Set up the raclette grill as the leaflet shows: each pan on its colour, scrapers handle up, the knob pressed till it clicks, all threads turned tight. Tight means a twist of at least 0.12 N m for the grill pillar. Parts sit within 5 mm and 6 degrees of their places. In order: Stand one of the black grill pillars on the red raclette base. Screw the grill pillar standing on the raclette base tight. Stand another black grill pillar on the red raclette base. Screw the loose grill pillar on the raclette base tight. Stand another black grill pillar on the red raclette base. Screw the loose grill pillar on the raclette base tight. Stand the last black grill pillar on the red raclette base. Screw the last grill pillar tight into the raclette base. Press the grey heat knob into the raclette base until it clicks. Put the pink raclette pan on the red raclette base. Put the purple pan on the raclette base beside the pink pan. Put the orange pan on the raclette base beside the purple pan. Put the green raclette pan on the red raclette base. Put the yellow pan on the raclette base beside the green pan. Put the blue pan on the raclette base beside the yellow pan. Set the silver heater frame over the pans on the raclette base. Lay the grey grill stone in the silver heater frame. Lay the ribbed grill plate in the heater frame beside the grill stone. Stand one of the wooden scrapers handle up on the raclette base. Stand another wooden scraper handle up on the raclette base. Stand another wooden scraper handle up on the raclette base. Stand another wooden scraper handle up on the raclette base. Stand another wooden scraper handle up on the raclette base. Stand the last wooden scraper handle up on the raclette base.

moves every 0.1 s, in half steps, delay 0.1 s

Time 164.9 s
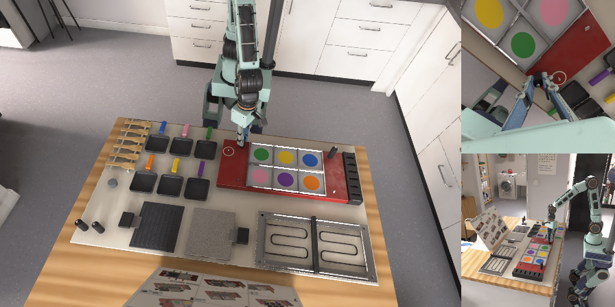C555 R518707407500600500438500422020e509585477

R497502501502618501500
R499502502500616500500
R499502502500616500500
R499502502500616500500
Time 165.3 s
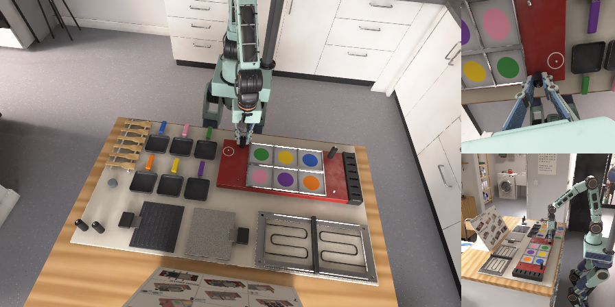C555 R518707407500600500400500510020e511585477

R499502502500616500500
R499502502500618500500
R499502502500616500500
R499502502500616500500
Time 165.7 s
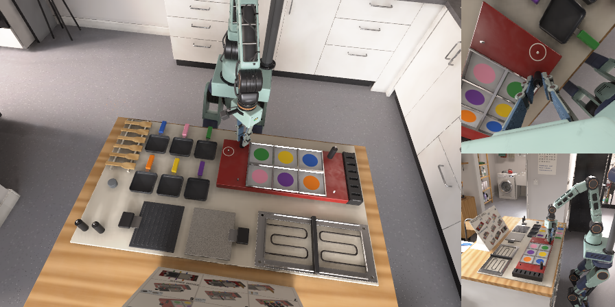C555 R517707407500600500445500584020e512584477

R499502502500616500500
R500502500500616500500
R500502500500618500500
R500502500500618500500
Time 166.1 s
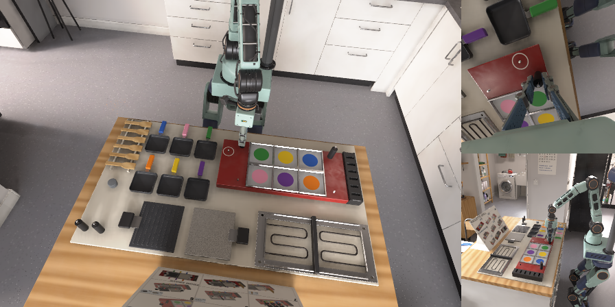C555 R517707407500600500530500595020e514584477

R500502500500616500500
R500502500500610500500
R500502500500578500500
R500502500500540500500
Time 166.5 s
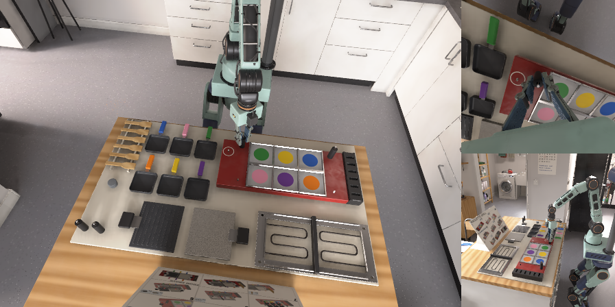C555 R518707407500600500592500539021e515584477

R501502498500524500500
R499502497500520500500
R498502499500520500500e522502497
R498504499500520500500e539502499
